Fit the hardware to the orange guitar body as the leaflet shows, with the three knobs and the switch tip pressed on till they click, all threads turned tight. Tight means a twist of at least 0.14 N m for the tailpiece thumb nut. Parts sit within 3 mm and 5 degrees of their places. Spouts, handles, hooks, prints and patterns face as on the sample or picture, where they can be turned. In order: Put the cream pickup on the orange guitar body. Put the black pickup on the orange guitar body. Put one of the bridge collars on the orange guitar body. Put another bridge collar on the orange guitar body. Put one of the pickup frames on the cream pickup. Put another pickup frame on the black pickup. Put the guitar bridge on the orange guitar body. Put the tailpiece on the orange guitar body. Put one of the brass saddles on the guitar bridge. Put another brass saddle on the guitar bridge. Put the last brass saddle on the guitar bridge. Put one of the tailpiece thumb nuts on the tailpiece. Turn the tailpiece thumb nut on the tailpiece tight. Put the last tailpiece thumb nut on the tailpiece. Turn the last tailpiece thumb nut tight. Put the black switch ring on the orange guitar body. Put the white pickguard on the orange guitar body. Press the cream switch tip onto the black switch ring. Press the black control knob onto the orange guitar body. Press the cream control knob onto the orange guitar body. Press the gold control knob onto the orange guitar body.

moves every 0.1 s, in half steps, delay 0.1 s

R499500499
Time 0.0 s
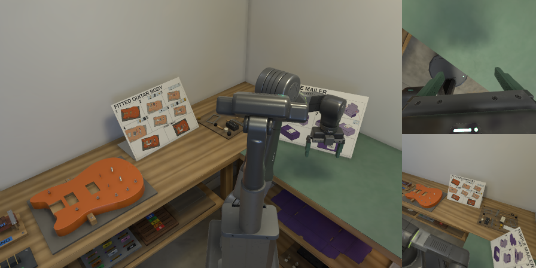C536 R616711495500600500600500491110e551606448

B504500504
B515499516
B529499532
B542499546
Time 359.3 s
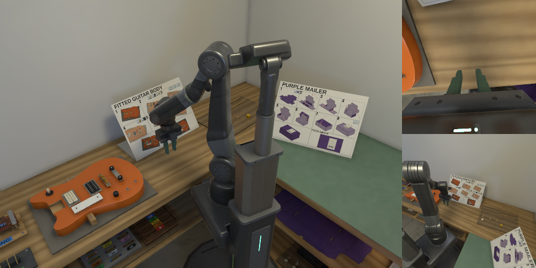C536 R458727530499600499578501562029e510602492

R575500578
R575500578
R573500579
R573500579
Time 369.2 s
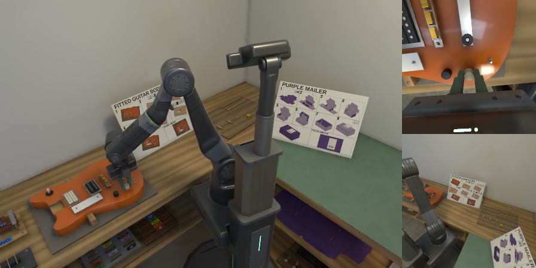C536 R413735481500600500578500562021e477610479

R501510501
R501510501
R501508501
R501500501
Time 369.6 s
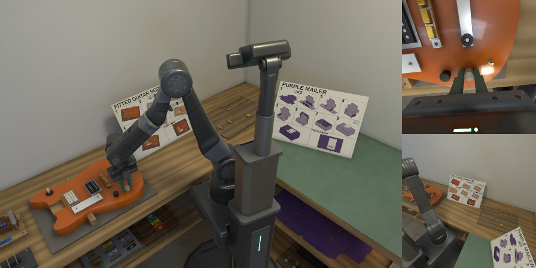C536 R413737481500600500578500562021e476611479

hold
R501500501
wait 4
R501504501
R501510501
R501514501
R501516501
R500516503
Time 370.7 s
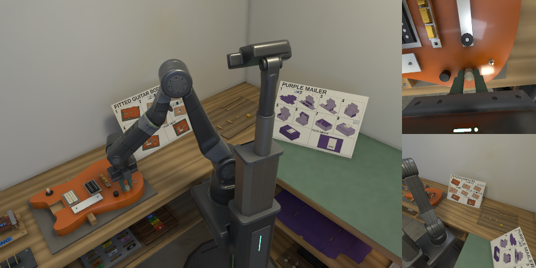C536 R413738481500600500578500562021e475611479

R500518503
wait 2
R500512503
R500506503
R500504503
R500502503500500500510
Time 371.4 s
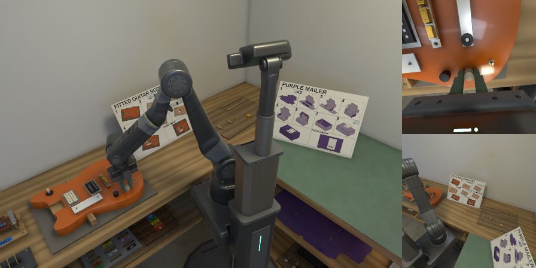C536 R413738481500600500578500562021e475611479

R500500503500500500508
hold
hold
hold
R501500501
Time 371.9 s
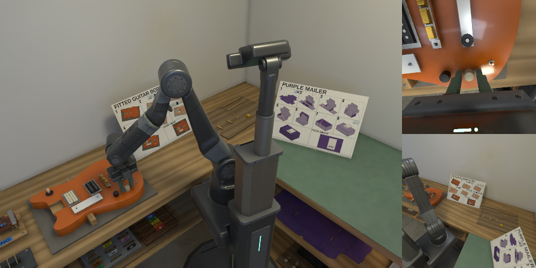C536 R413738482500600500578500562029e475611479

R503496500
R503480500
R501462501
R503450503
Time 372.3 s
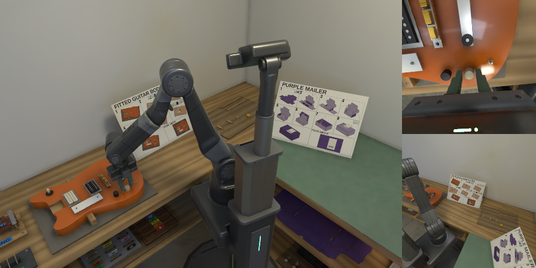C536 R413735482500600500578500562029e477610479

R506450506
R518470519
R533490535
R554498553
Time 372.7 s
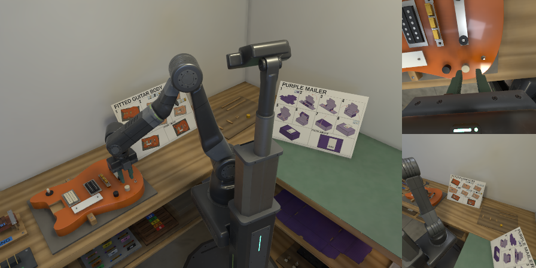C536 R415727484500600500578500562029e484607481

R568500568
R573500576
R575500578
R575500578
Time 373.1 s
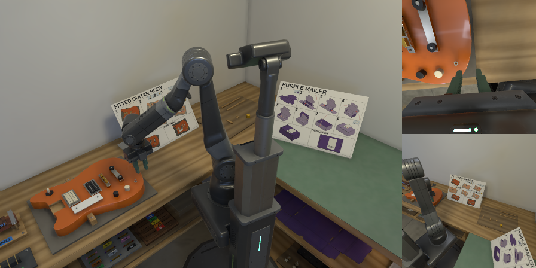C536 R430727499500600499578500562029e494604486

R575500575
R575498575
R575498578
R575500578
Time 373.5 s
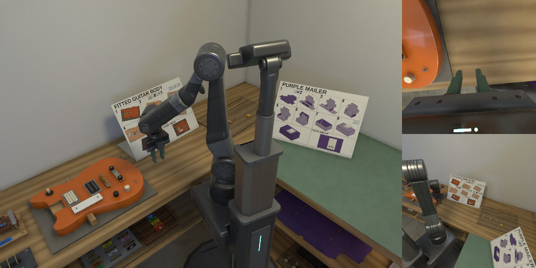C536 R446727516500600499578501562029e505602490

R575500578
R575500578
R575500578
R572500578
